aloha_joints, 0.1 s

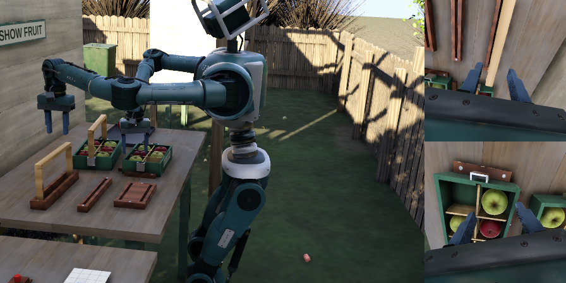R joints 93 20 -110 107 -93 71 -20, 380 -35 87, -1 0 -100, 96 29 -1, 72. L joints 89 21 -80 55 83 -98 -62, 605 173 216, 0 0 -100, 99 -11 0, 46. Torso joints 451. Base. Camera 90 1670 685, 0 -95 -31, -100 -1 5
[1.556, 0.365, -1.388, 0.966, 1.453, -1.709, -1.089, 0.42, 1.625, 0.350, -1.927, 1.872, -1.615, 1.231, -0.344, 0.66, 0.451, 0.000, 0.000, 0.000]

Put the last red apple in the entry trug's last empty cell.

[1.556, 0.364, -1.388, 0.965, 1.453, -1.709, -1.089, 0.42, 1.668, 0.446, -1.920, 1.914, -1.588, 1.261, -0.408, 0.66, 0.451, 0.000, 0.000, 0.000]
